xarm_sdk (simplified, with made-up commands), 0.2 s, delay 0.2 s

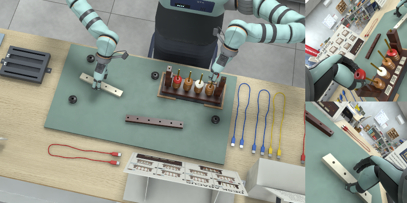R 549 -309 897, 0 0 -100, 96 -27 0, 42, tips 13 12 104, 18 66 105, 3 67 105. L 498 135 1048, -1 0 -100, -95 30 1, 26, tips 13 -18 105, 18 -57 106, 4 -56 106. Base. Camera 1327 0 2583, -40 -5 -92, -18 98 3
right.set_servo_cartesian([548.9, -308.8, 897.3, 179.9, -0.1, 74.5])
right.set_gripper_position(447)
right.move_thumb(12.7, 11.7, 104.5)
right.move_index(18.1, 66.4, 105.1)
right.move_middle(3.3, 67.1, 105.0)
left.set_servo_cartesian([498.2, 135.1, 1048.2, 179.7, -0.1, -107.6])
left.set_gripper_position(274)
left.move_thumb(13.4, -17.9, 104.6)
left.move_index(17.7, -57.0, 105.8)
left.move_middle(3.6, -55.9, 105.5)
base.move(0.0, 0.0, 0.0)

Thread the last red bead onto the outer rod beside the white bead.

right.set_gripper_position(453)
right.move_thumb(12.8, 11.4, 104.6)
left.set_servo_cartesian([498.5, 135.1, 1016.7, 179.7, -0.1, -107.6])
left.set_gripper_position(118)
left.move_thumb(15.3, -36.0, 99.7)
left.move_index(16.8, -43.3, 101.9)
left.move_middle(3.4, -50.9, 103.8)
